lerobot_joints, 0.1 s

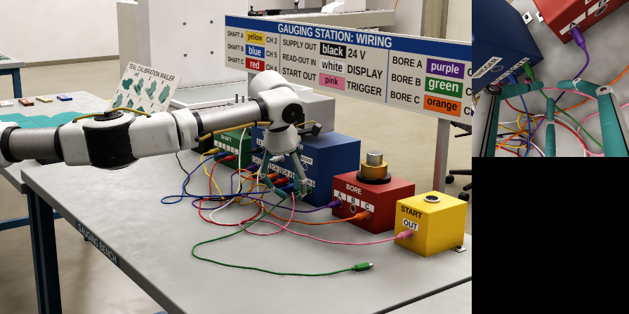R joints 111 46 -91 44 -74 78 -40, 827 -367 907, 33 25 -91, -72 -55 -42, 29, tips 0 -20 199, 18 11 200, -18 11 200. Torso joints 186. Base. Camera 98 -1719 1447, 38 88 -28, 92 -40 -1
{"j1.pos": 111.2, "j2.pos": 45.7, "j3.pos": -91.1, "j4.pos": 43.7, "j5.pos": -74.1, "j6.pos": 78.3, "j7.pos": -40.1, "grip.pos": 17, "thumb_x.pos": 0.0, "thumb_y.pos": -20.5, "thumb_z.pos": 199.4, "index_x.pos": 18.2, "index_y.pos": 10.6, "index_z.pos": 199.6, "middle_x.pos": -18.1, "middle_y.pos": 10.8, "middle_z.pos": 199.5, "t1.pos": 185.8, "forward.pos": 0.0, "left.pos": 0.0, "turn_left.pos": 0.0}

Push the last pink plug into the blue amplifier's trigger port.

{"j1.pos": 109.8, "j2.pos": 46.1, "j3.pos": -91.0, "j4.pos": 44.4, "j5.pos": -74.1, "j6.pos": 76.9, "j7.pos": -40.1, "grip.pos": 17, "thumb_x.pos": 0.0, "thumb_y.pos": -20.8, "thumb_z.pos": 199.3, "index_x.pos": 17.9, "index_y.pos": 10.7, "index_z.pos": 199.4, "middle_x.pos": -17.6, "middle_y.pos": 11.2, "middle_z.pos": 199.7, "t1.pos": 185.8, "forward.pos": 0.2, "left.pos": 0.0, "turn_left.pos": 0.0}
